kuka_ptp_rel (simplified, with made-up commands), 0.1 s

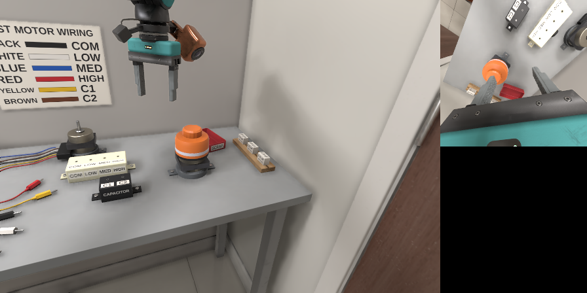R joints 50 -2 97 1 85 3, 431 -437 230, 0 1 -100, 80 60 1, 77. Camera -122 -231 389, 71 -53 -46, -57 -82 7

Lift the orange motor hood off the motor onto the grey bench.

PTP_REL {A1 1.58, A2 0.72, A3 0.11, A4 -0.03, A5 -0.98, A6 2.94}
